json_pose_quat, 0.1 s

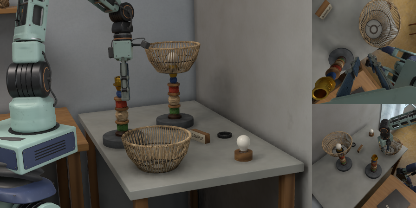R 401 -54 956, -15 -11 -98, -81 -56 19, 34. Base. Camera -962 -1171 1350, 79 57 -24, 58 -81 -4
{"arm": {"position": [0.401, -0.054, 0.956], "rotation": [0.086, 0.882, -0.462, -0.041], "gripper": 0.034}, "base": [0.000, 0.000, 0.000]}

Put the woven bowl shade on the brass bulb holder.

{"arm": {"position": [0.387, -0.071, 0.933], "rotation": [0.111, 0.944, -0.309, -0.036]}}
